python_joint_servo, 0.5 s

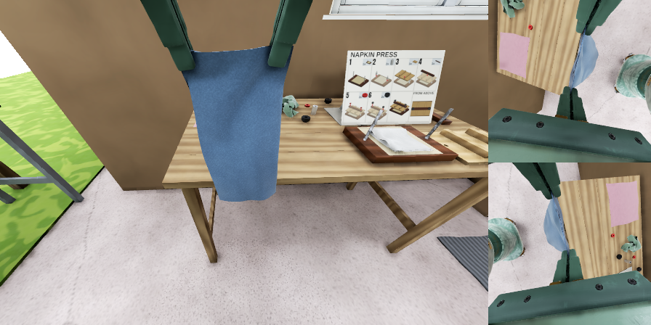R joints 156 25 -85 96 156 -117 25, 475 -55 333, 36 14 -92, 93 -1 37, 2. L joints 156 25 -85 96 157 -117 25, 474 56 330, 36 -14 -92, -93 0 -36, 2. Torso joints 144. Base. Head -3 41. Camera 245 -3 361, 75 -4 -66, -5 -100 0
right.servo_j([2.723, 0.437, -1.476, 1.674, 2.728, -2.038, 0.433])
right.gripper.move(0.002)
left.servo_j([2.722, 0.431, -1.480, 1.675, 2.733, -2.039, 0.429])
left.gripper.move(0.002)
torso.move(0.144)
base.move(0.000, 0.000, 0.000)
head.move(-0.050, 0.721)

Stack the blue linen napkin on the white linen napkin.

right.servo_j([2.723, 0.436, -1.476, 1.673, 2.729, -2.038, 0.433])
right.gripper.move(0.000)
left.servo_j([2.722, 0.431, -1.480, 1.674, 2.733, -2.040, 0.429])
left.gripper.move(0.000)
base.move(0.029, -0.107, 0.004)
